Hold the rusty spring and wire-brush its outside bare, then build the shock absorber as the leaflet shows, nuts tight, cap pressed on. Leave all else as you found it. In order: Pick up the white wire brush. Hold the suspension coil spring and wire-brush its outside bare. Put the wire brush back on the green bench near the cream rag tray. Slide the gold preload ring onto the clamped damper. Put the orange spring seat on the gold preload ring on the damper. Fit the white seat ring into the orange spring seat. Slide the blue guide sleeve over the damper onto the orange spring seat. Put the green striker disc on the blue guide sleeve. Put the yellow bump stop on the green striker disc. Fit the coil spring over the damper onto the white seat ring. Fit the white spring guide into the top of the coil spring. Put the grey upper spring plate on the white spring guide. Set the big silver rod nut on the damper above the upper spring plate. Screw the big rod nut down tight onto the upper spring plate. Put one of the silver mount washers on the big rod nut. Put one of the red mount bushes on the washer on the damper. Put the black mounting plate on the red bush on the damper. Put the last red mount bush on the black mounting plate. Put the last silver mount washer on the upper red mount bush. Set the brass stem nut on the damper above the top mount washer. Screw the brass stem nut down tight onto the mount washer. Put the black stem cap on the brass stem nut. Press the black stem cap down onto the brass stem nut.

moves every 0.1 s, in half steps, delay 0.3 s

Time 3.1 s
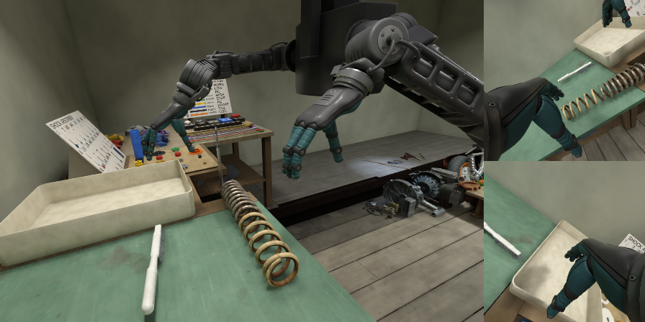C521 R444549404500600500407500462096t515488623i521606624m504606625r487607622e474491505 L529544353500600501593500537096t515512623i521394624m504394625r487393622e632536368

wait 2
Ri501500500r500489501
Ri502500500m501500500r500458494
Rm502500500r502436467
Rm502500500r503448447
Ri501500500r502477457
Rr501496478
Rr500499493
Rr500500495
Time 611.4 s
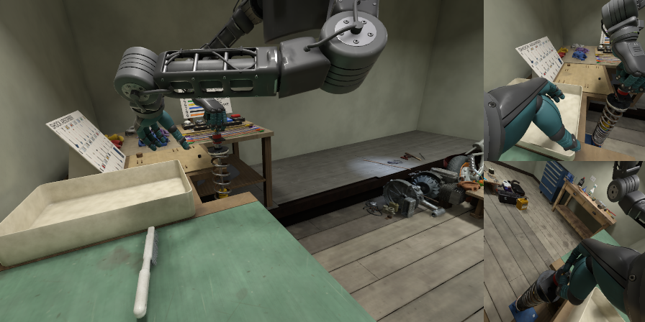C521 R473546442499600501566501425003t519532607i520556607m506545563r489543555e454484545 L449540394530587540579500439091t515506624i521401625m504400625r487401621e541497356

R500504494499606501500
R499504496499612501500
R496504496499614501500t500506496i502490493
R496504496499614501500
R497504497499612501500
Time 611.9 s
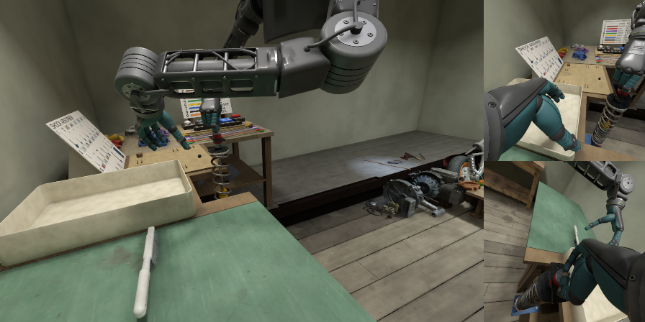C521 R472546441500600501469501405003t516532607i519556608m506545563r489543555e477501554 L449540395530587540579500439091t515506624i521401625m504400625r487401621e541497356

R496502499499612501500e594550411
R497502500499612501500
R499502499501602501500
R499502499501582501500e550514414
R500502500501554501500
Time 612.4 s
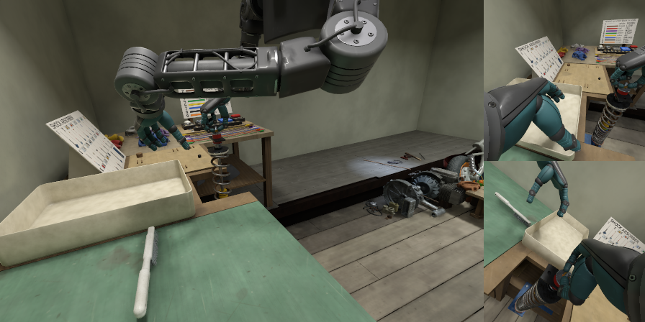C521 R472546442500600499402500478003t516533607i519556607m506545563r489543555e503516535 L450540394531587540579500439091t515506624i521401625m504400625r487401621e541496356

R500502500500526500500
hold
hold
hold
Rt501503498i501494497
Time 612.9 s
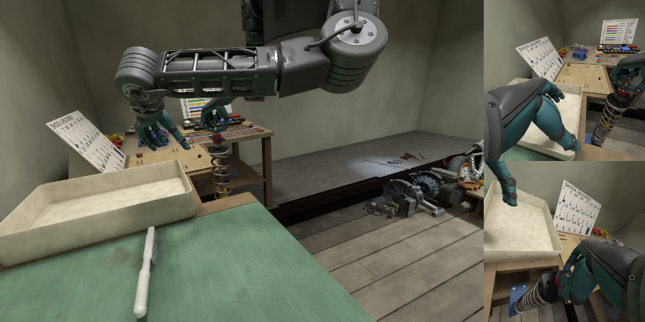C521 R471546442500600499405500530002t516533607i519557607m506545563r489543555e511518523 L449540394530587540579500439091t515506624i521401625m504400625r487401621e541497356

Rt500499500i500499500
Rt500498500i500502500
Rt500495500i500504500
R500500500t500492501i499510500m500499503r500499503
Rt501494501m500499506r501498506
Rt501499500m500500507r501497507
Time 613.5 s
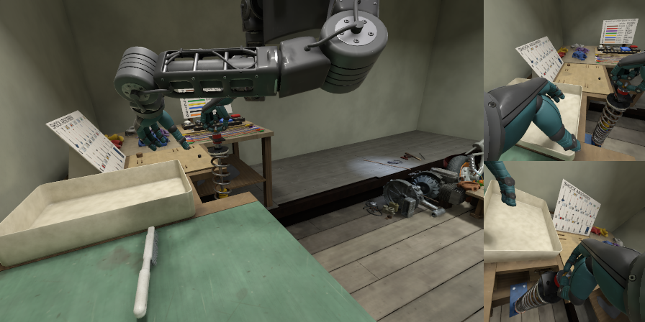C521 R471546442500600499405500531004t516531607i519557608m506545563r489543555e511518522 L449540394530587540579500439091t515506624i521401625m504400625r487401621e541497356

Rt501502499m500500506r500498506
Rm500500506r500500505
hold
R500500500500486500500
R501502501500460500500r500500501
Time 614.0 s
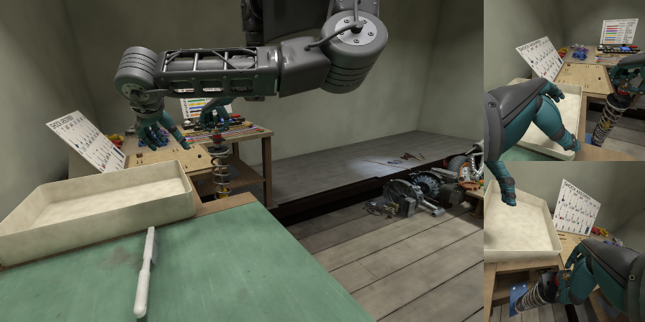C521 R471546442500600499405500531014t517526607i518567608m506544570r490540563e511518522 L449540394530587540579500439091t515506624i521401625m504400625r487401621e541497356

R500502503503432500500
R499502501501408499500e433480591
R497502497500392500500
R499500499499388499500
R503500497499388499500e402440582
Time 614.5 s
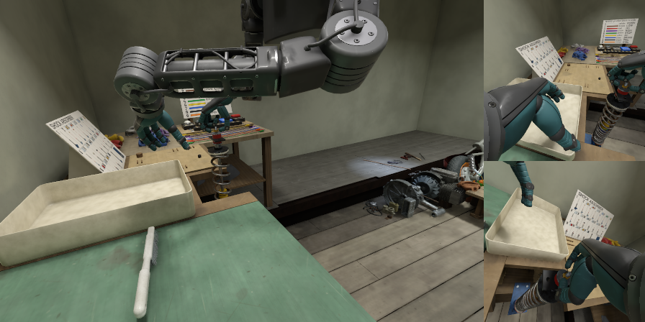C521 R472546442500600501400500494013t517527606i518567608m506544574r490540566e502516536 L450540394530587540579500439091t515506624i521401625m504400625r487401621e541497356

R501500496499386499500
R499498499500388497500
R499498499500392497500
R500500497499394499500
R500500497499398499500
